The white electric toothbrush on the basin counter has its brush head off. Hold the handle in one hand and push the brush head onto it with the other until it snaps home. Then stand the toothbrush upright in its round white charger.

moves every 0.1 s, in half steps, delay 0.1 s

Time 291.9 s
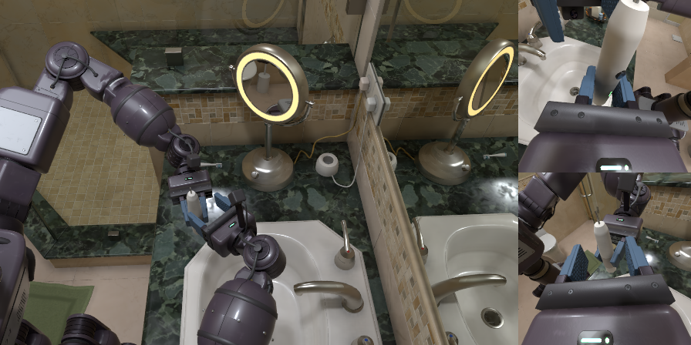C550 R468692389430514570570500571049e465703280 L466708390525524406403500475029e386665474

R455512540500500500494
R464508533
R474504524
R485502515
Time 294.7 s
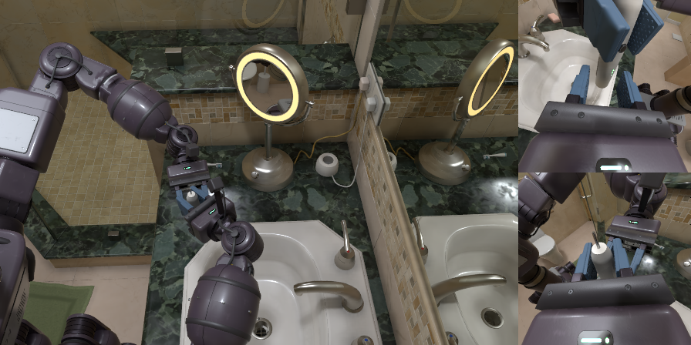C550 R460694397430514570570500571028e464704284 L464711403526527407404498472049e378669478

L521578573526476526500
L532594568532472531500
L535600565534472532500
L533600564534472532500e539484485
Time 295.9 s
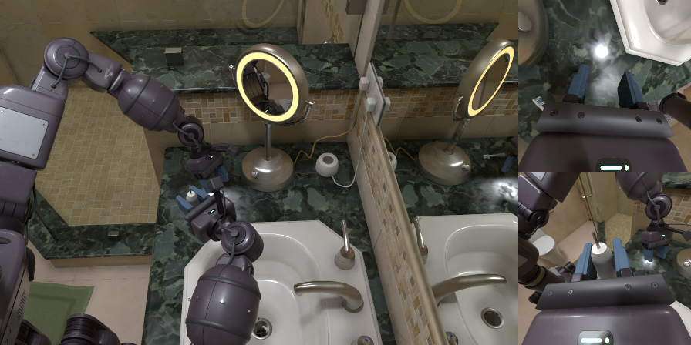C550 R460694397430514570570500571028e464704284 L470752454536588468458485411049e385659472

L471514604521456521500
L473512595520460519500
L477510581517464516500
L482508569514470513500
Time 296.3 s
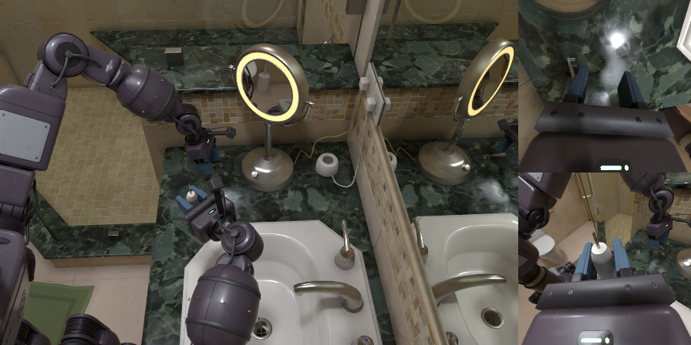C550 R460694397430514570570500571028e464704284 L464755474530595490487494401049e389651465

L486508554512476511500
L488506539509482508500
L492504523505488505500
hold
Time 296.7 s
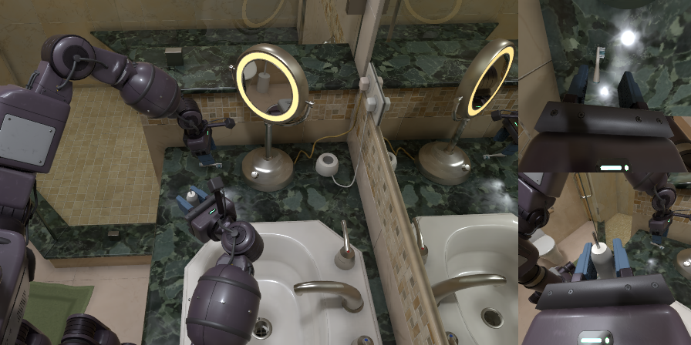C550 R460694397430514570570500571028e464704284 L462756483525597500501500400049e394649462

hold
hold
hold
hold
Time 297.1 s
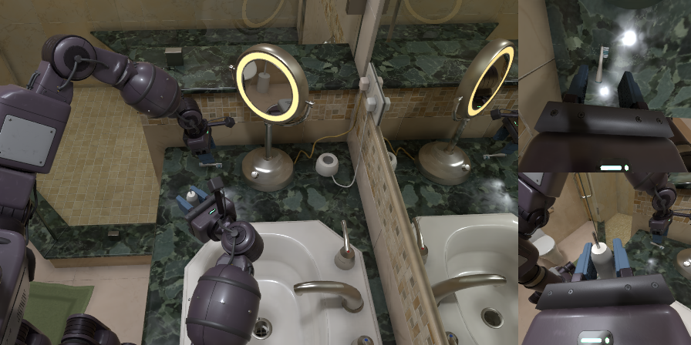C550 R460694397430514570570500571028e464704284 L462756483525597501501500400049e394649461

L498508501500500506497
L497518503500498515492
L495530504498498523500e531524499
L493536506499496527488e529534506
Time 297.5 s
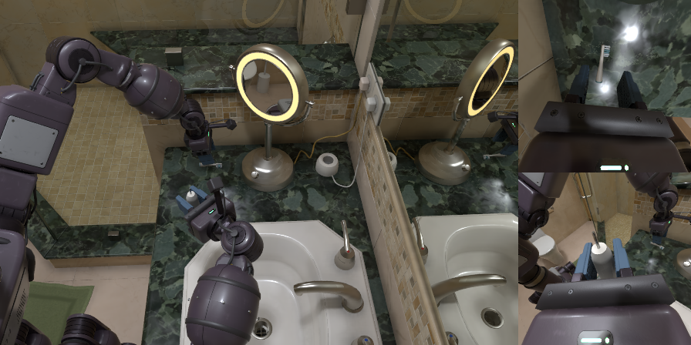C550 R460694397430514570570500571028e464704284 L461760483516599500502500400041e398651461

L491540507499496525500e527538509
L493540504500496521494e527536507
L496540501499498513500e517536510
Re502498499 L498536501e506532515
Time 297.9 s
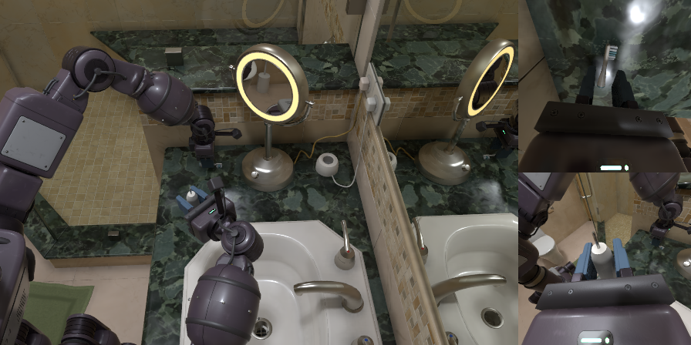C550 R460694397430514570570500571028e465704284 L459768484501600500505500400029e403659462

L500524500e499522513
hold
L498500499500500500500
L502502499500500500471
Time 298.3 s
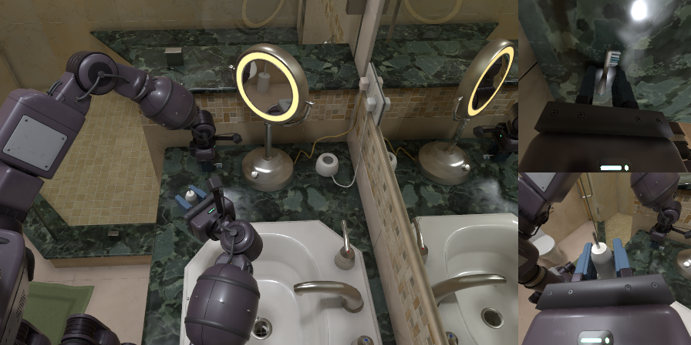C550 R459693397430514570570500571028e464703284 L459770484500600500505500400029e403662464

hold
L498498501500500500500
hold
hold
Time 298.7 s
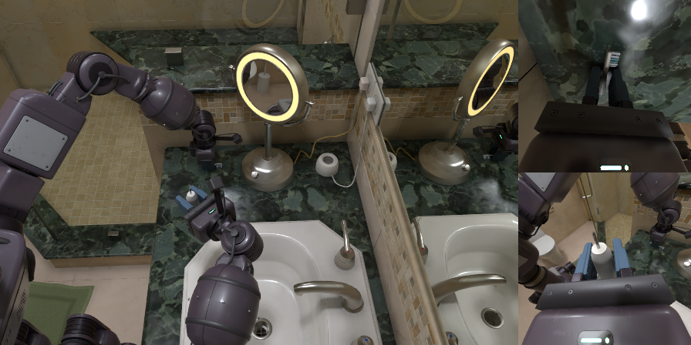C550 R459693397430514570570500571028e464704284 L459770484500600500505500400012e403662464

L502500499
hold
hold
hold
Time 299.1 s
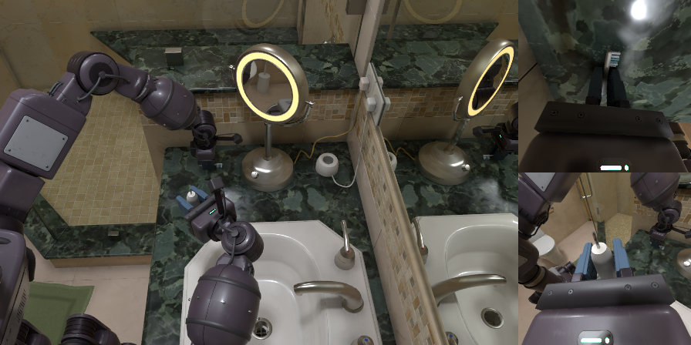C550 R460694397430514570570500571028e464704284 L460770484500600500505500400012e403662464

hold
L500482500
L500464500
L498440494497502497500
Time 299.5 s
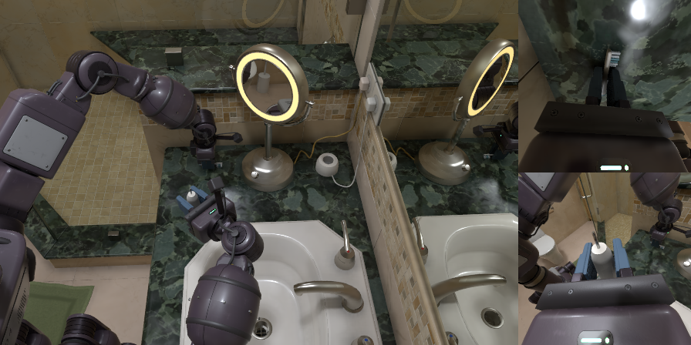C550 R460694397430514570570500571028e464704284 L460767484500600500504500400012e401660464

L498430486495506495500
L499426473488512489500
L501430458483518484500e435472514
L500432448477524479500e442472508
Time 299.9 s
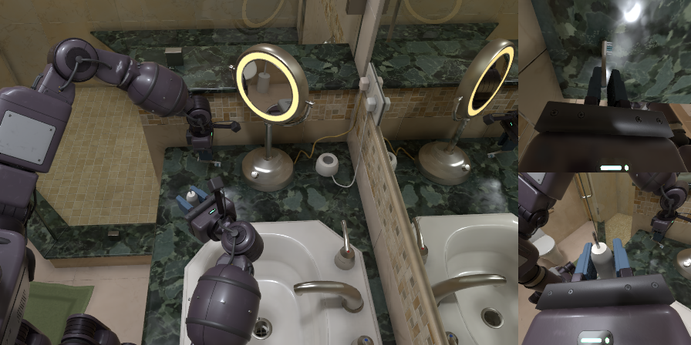C550 R460694397430514570570500571028e464704284 L460753479508599492496492400008e389654467

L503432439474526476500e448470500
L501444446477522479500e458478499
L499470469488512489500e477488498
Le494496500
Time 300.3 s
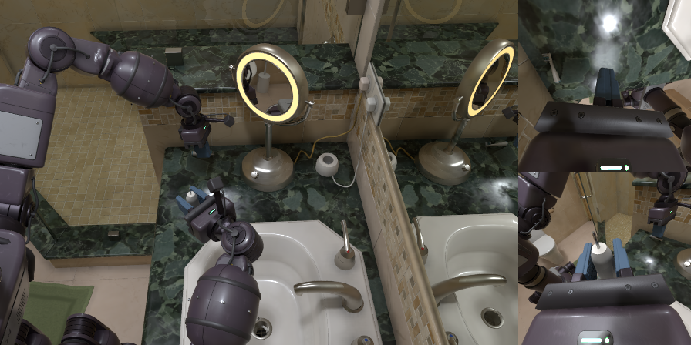C550 R460694397430514570570500571028e464704284 L460742468519595476480480404000e381649467

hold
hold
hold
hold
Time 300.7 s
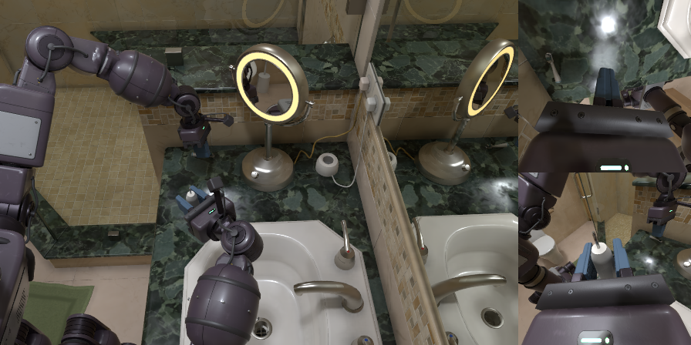C550 R460694397430514570570500571028e464704284 L460742468519595476480480404000e381649467

L498508509502498499511
L493516521506494498531
L490526532510492497500
L490532538512490499540
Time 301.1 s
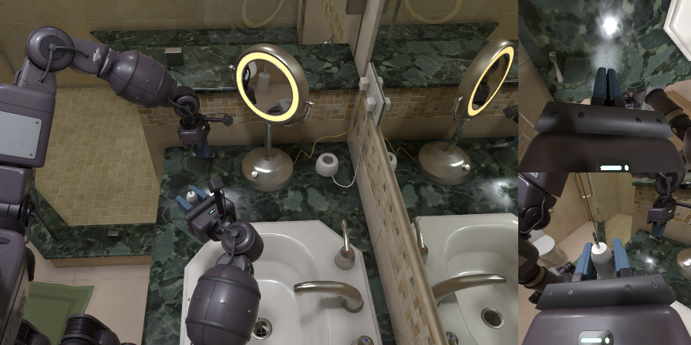C550 R460694397430514570570500571028e464704284 L459745472520596480483484403016e381649467

L488540545514488498540
L487542549516486498540
L486540546516486498540
L490534538514488498500
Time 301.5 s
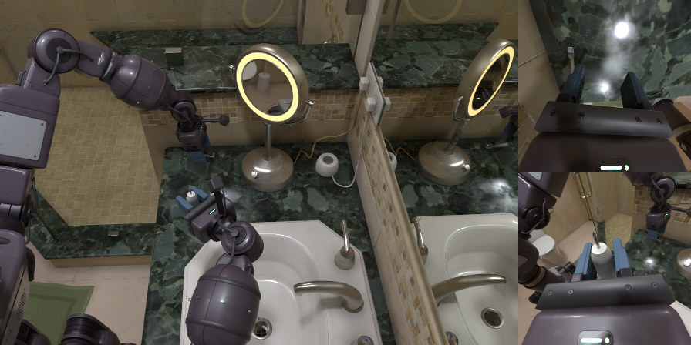C550 R460694397430514570570500571028e464704284 L456753482523597493492494400074e384650467

L492526529510490497500
L494518523508494498500
L496510514504496499500
hold
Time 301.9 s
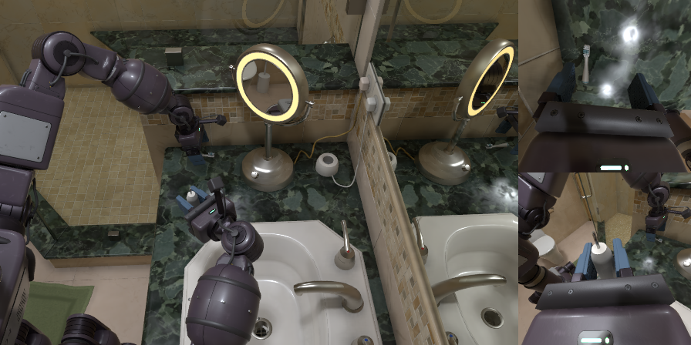C550 R460694397430514570570500571028e464704284 L455757487524597499497500400085e386650466

hold
hold
hold
L498508501500500506500
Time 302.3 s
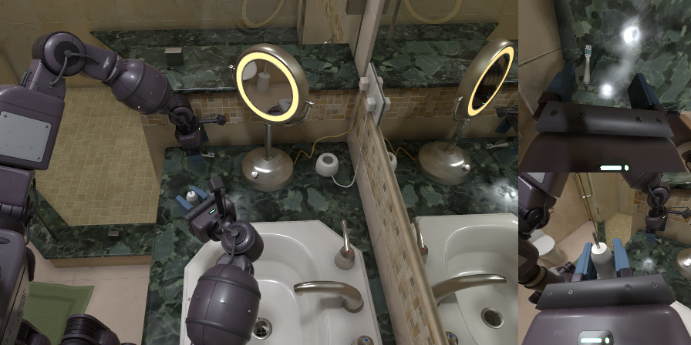C550 R460694397430514570570500571028e464704284 L455757487524597499497500400085e386651466

L496516501500500515500
L495526504500498523500
L495530504501498527500
L494536502501498525500
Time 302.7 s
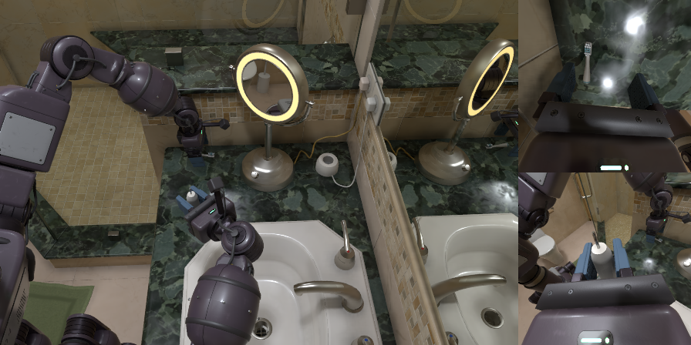C550 R460694397430514570570500571028e464704284 L454762487510599500498500400085e393653465

L494540502500498521500
L496540501499498513500
L498536499500500506500
L499522498
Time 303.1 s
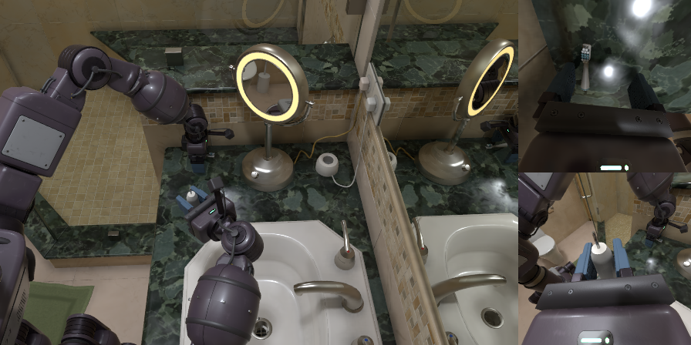C550 R460694397430514570570500571028e464704284 L453770488500600500500500400085e400658464

hold
hold
L500500500500500500460
L500500500500500500460
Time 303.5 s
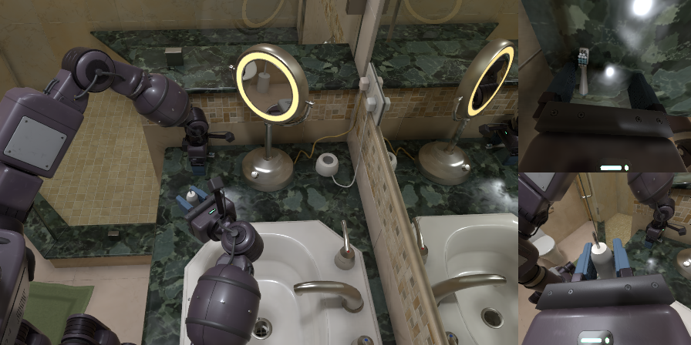C550 R460694397430514570570500571028e464704284 L453771488500600500499500400085e401659464

L500500500500500500460
hold
L500500500500500500460
L500500500500500500460
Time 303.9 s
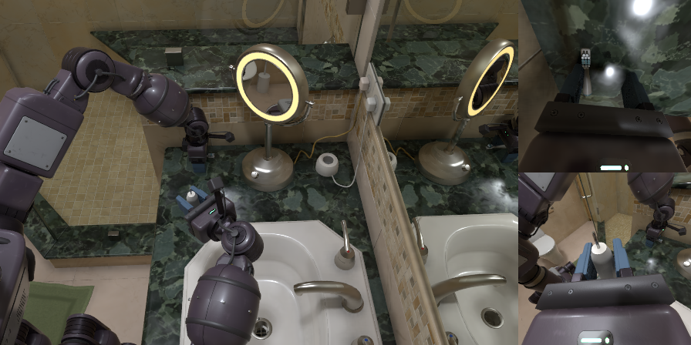C550 R460694397430514570570500571028e464704284 L453771488500600500499500400048e401659464

L500500500500500500460
L500500500500500500460
hold
hold
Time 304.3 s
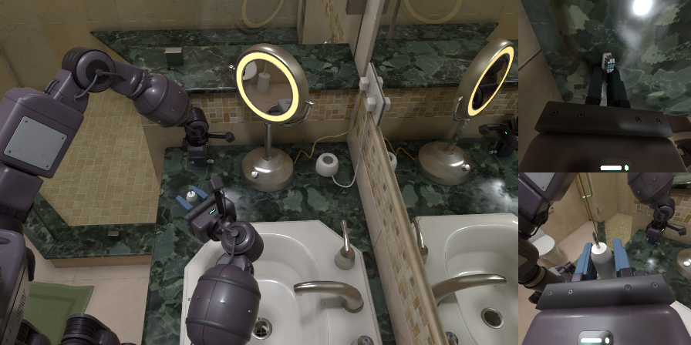C550 R460694397430514570570500571028e464704284 L453771488500600500499500400011e401659464

hold
hold
L500482500
L502460499
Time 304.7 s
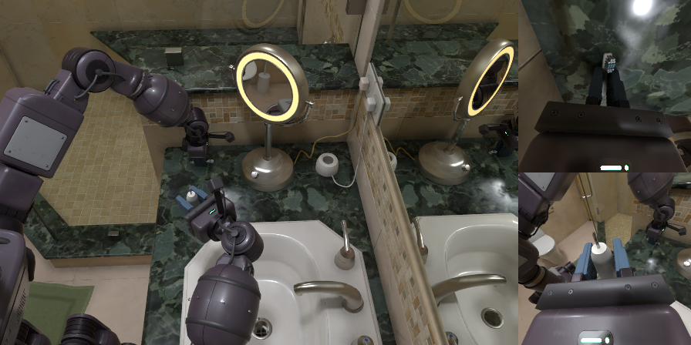C550 R460694397430514570570500571028e464704284 L453770488500600500499500400011e401659464

L503438495499502496500e455474511
L502428487494506493500e444472514
L502424470486512487500e441464506
L505424453478520481500e449458496
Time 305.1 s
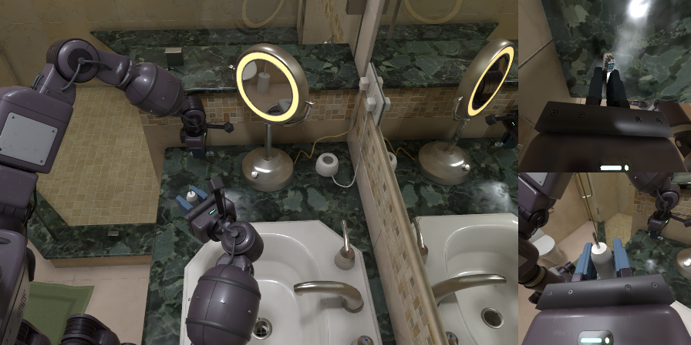C550 R460694397430514570570500571028e464704284 L454756485505600495494495400011e390652465

L507424438473526477500e446460494
L508422431469530471500e445466495
L505422430467530470500e442474500
L505422430467530470500e438490509
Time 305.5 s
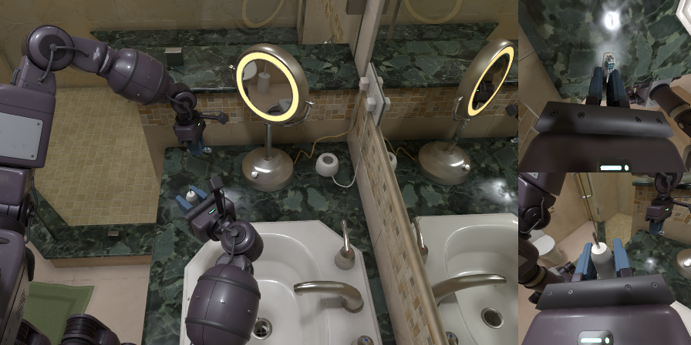C550 R460694397430514570570500571028e464704284 L456740471521594472472478406011e379644464

L506420427467530470500e437504518
L504420426467530470500e443512520
L506418426467532470500e451514518
L503418424467532470500e463514515
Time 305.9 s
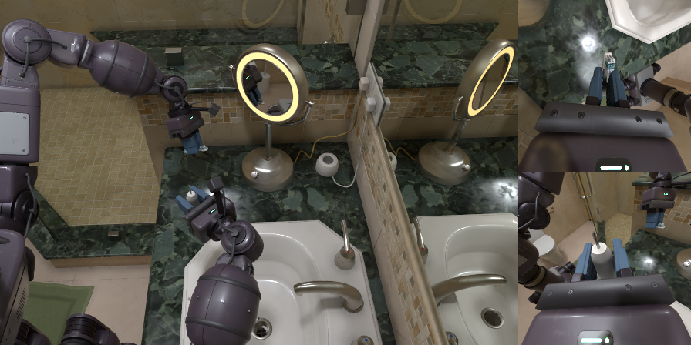C550 R460694397430514570570500571028e464703284 L457723455531578446447466422011e367645468

L504418426467532470500e474514512
L504416426465532471500e479520514
L504416426464532469500e487528520
L504418428466532468500
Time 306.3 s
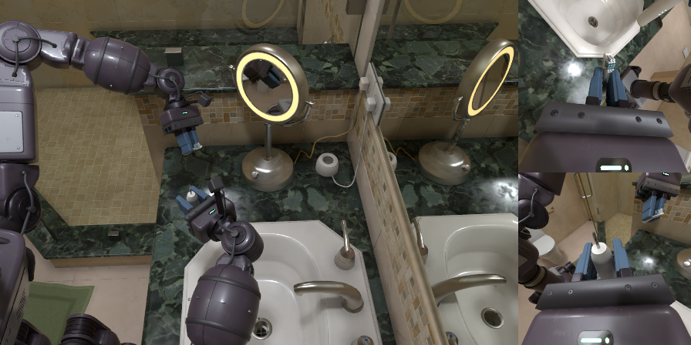C550 R460694397430514570570500571028e464704284 L458706440530555422424464445011e363649471

L507422429467534470500
L513428430467536472500
L520432432467536472500
L521432434469536471500
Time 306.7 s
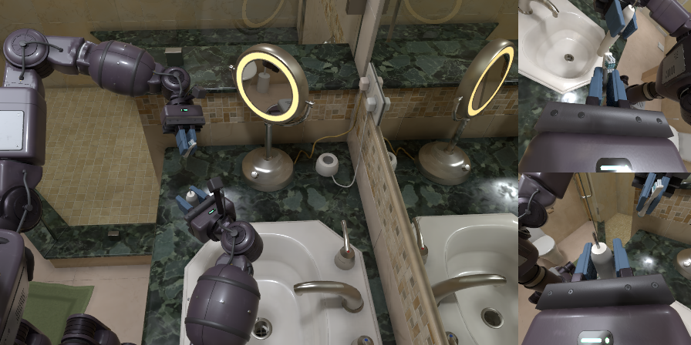C550 R460694397430514570570500571028e464704284 L461691425518529406407473474011e367662478

L517432435469536471500
L517434437470536473500
L517444441473534477500
L516450446475528478500
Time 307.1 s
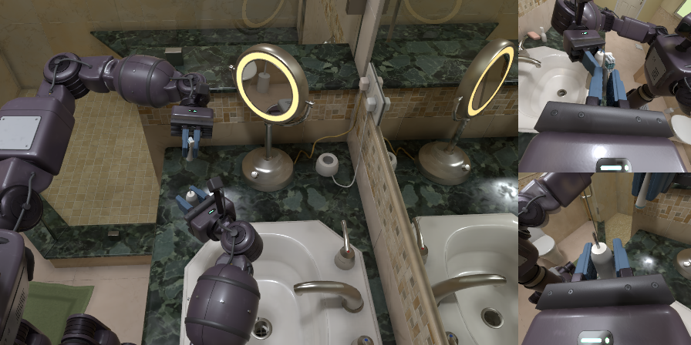C550 R460694397430514570570500571028e464704284 L464677412496507400401489503011e383685483

L509464445481522483500
L502482441486516487500
L497500447492508494500e537520490
L496510457
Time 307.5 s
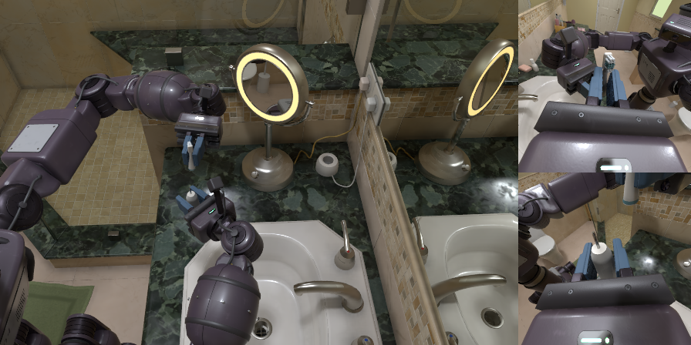C550 R460694397430514570570500571028e464704284 L465673401484498401401499516011e395695481

L495508474500500500500
hold
hold
hold
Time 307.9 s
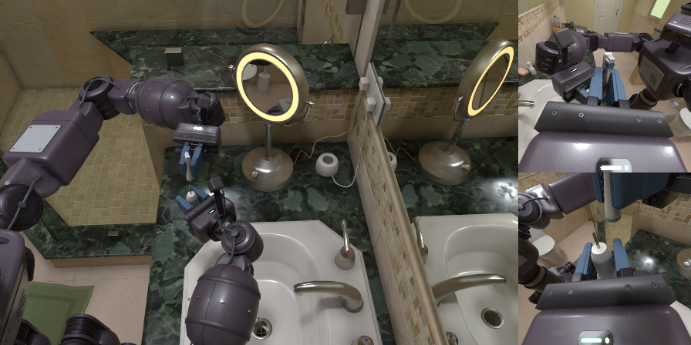C550 R460694397430514570570500571028e464704284 L464674397484497401401499516011e396695481

L500500500
hold
hold
L498496494499500496500
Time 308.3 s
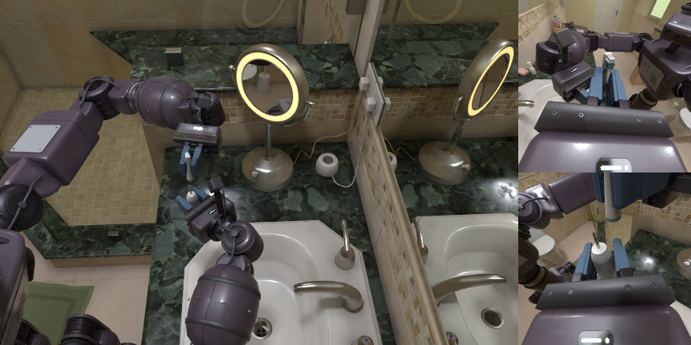C550 R460694397430514570570500571028e464704284 L464674397484498401401499516011e396695481

L499494488500500492500
L497492482499500490500
L498494478500500492500
L497496476
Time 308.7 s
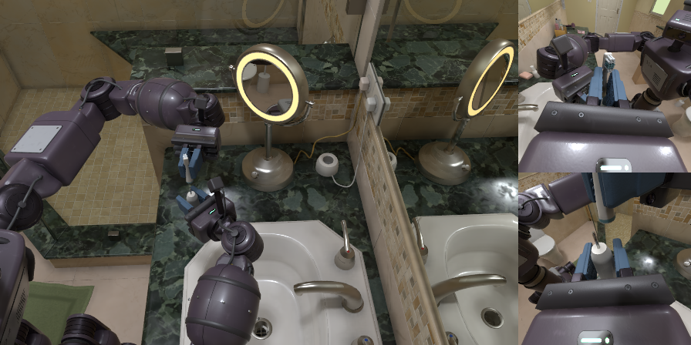C550 R460694397430514570570500571028e464704284 L464672394483498401401505516011e398696480

L498498480
L499500488
hold
hold
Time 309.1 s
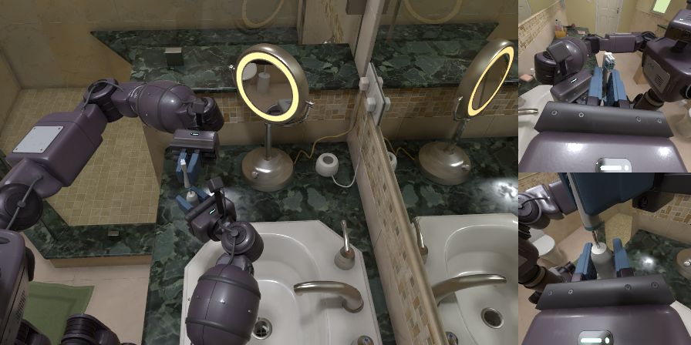C550 R460694397430514570570500571028e464704284 L464672391484498401402506516011e399697479

hold
hold
L505500495
L506498492
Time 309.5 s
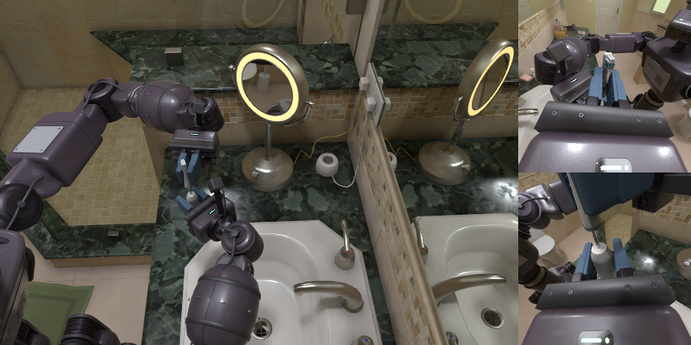C550 R460694397430514570570500571028e464704284 L464672391484498401402506516011e400697479

L507498494
L502500499
L500504500
L500506500
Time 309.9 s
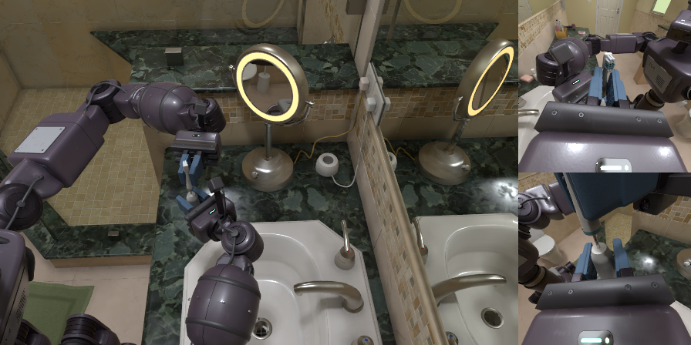C550 R460694397430514570570500571028e464704284 L465672390484498401402506516011e401697479

L500508500
L500510500
hold
hold
